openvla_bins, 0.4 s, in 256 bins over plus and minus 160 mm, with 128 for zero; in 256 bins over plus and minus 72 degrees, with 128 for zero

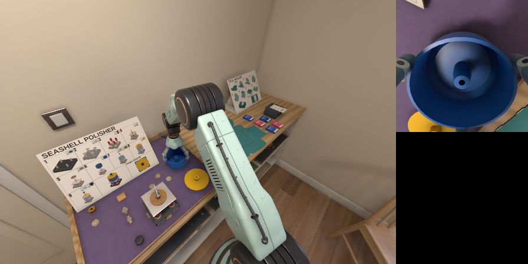R -125 134 854, 0 78 63, 81 -37 46, 122, tips 0 -70 147, 60 34 147, -60 34 147. Base. Camera 1571, 0 -77 -64

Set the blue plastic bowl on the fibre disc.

127 98 95 128 128 128 191 128 128 128 128 128 128 128 128 128 128 128 128
